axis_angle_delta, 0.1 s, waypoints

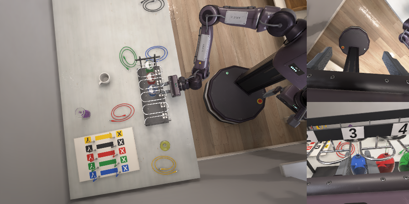R 582 -448 130, 78 -59 -21, -61 -80 0, 29. L 375 -30 475, 0 0 -100, 0 -100 0, 110. Base. Camera 771 -301 1220, -11 -10 -99, -69 73 0

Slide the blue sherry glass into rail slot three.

right position: -2.6 2.1 0.2; rotation: -0.21 -0.65 0.73 0.1
left position: -0.1 0.1 0.0; rotation: -0.68 -0.73 -0.01 0.1
base: 0.0 0.0 0.0
